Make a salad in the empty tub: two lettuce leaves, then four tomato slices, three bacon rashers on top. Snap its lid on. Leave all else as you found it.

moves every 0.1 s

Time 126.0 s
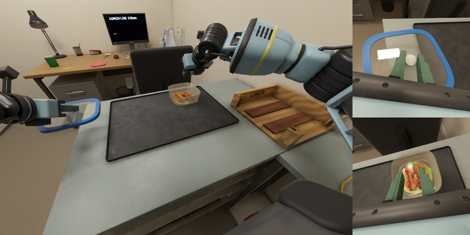C541 R514552390475568569594500534030e593525313 L409563334502560580600500498022e373549224 E478541

B499494482
B498488465
B497482449
B496478440
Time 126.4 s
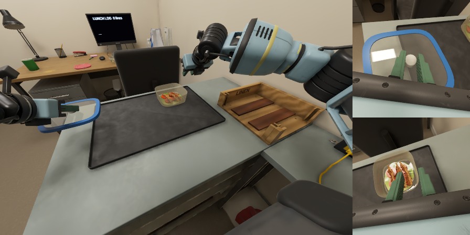C541 R514552390476568569594500533030e593525313 L409563334502560580600499498022e373549224 E478541

B496478438
B496480444
B497484455
B498490472
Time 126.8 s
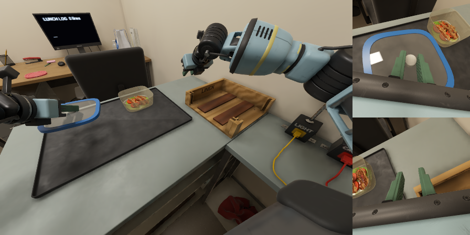C541 R513553390475568569594500534030e592525313 L409563334502560580600500498022e373549224 E478541

hold
hold
hold
hold
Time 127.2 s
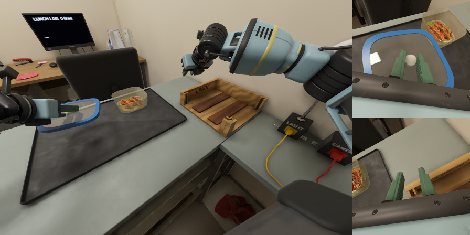C541 R513552390475568569594500534030e593525313 L409563334502560580600500498022e373549224 E478541

hold
hold
hold
L505491508500499500500
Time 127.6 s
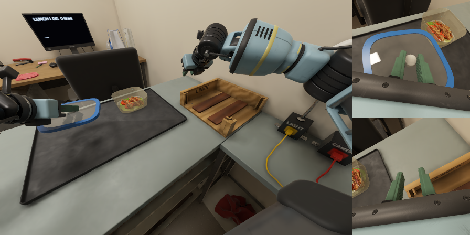C541 R514552390475568569594500534030e593525313 L409563334502560580600500498022e373549224 E478541

L511483518500498500500
L517479528500497500500
L521481536500496500500
L524486540500496500500
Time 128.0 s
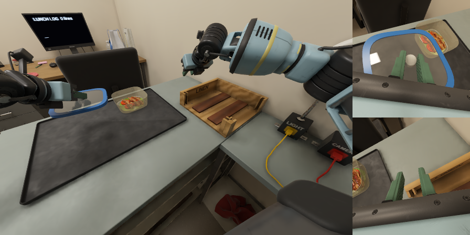C541 R514552390475568569594500534030e593525313 L416555345499560580600499502022e380545237 E478541

L525492541501496500500
L525500542501496500500
L525506542501496500500
L525512541500495500500e541497533
